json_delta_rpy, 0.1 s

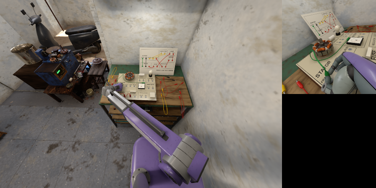R 668 437 924, 69 31 -65, 34 -94 -9, 0, tips 19 36 106, 19 55 104, 7 33 70, -7 28 63, -17 31 56. Base. Head 2 55. Camera 28 176 1666, 58 2 -82, 4 -100 0

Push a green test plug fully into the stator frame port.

{}
